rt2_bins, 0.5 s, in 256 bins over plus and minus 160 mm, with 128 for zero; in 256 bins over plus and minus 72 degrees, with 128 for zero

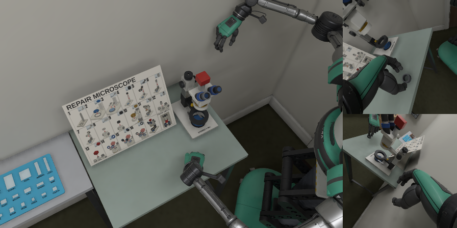R 502 -421 234, 0 0 -100, 64 77 0, 46, tips 15 16 125, 24 77 126, 6 77 125, -10 40 66, -21 39 59. L 492 112 50, 0 0 -100, -4 100 0, 41, tips 15 -19 124, 24 -75 125, 7 -75 125, -10 -41 66, -21 -39 60. Base. Camera 479 617 1229, 13 -52 -84, -96 -27 2

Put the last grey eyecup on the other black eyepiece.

0 128 128 128 128 128 128 134 128 128 128 128 128 128 128 128 128 128 128 128 128 128 128 128 128 123 128 128 128 147 128 128 128 128 128 128 128 128 128 128 128 128 128 128 128 128 128 128
